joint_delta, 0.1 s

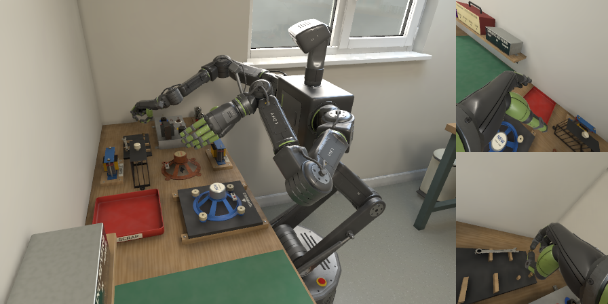R joints 106 52 -123 86 31 -49 98, 669 -402 117, 42 -13 -90, 79 -44 43, 0, tips 17 34 106, 19 55 108, 6 44 65, -10 42 58, -22 41 52. L joints 81 48 -50 132 42 -103 133, 499 172 322, 66 -51 -56, -61 -79 1, 96, tips 15 12 123, 21 -106 124, 4 -106 125, -13 -107 122, -28 -104 102. Torso joints 317. Base. Camera 624 978 698, -24 -84 -49, -96 27 2

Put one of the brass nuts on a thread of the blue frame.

R543567513601525546331501t501504498i501496498m500500500r500500500l500500500 L497501498501497502501500 T502
